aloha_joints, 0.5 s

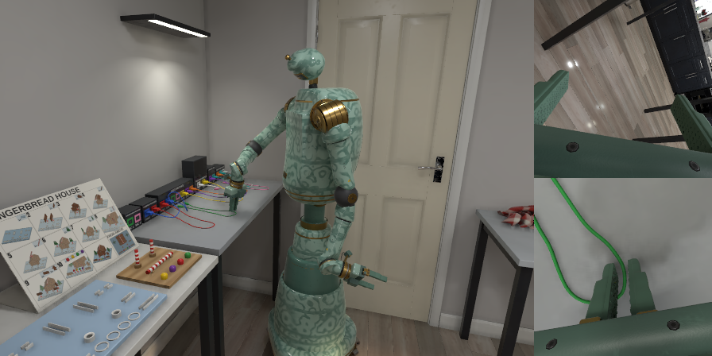R joints 44 27 -79 100 72 -111 -26, 371 -121 878, 13 -14 -98, -72 -70 1, 13. L joints -18 -2 9 39 8 -106 73, -166 320 691, -90 31 -32, -2 69 72, 110. Torso joints 461. Base. Camera 481 1393 1437, -17 -95 -26, -98 18 1
[-0.306, -0.028, 0.161, 0.685, 0.135, -1.857, 1.272, 1.00, 0.768, 0.463, -1.386, 1.753, 1.250, -1.931, -0.460, 0.12, 0.461, 0.000, 0.000, 0.000]

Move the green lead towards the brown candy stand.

[-0.306, -0.028, 0.161, 0.684, 0.135, -1.857, 1.273, 1.00, 0.761, 0.459, -1.389, 1.740, 1.231, -1.912, -0.473, 0.00, 0.461, 0.000, 0.000, 0.000]
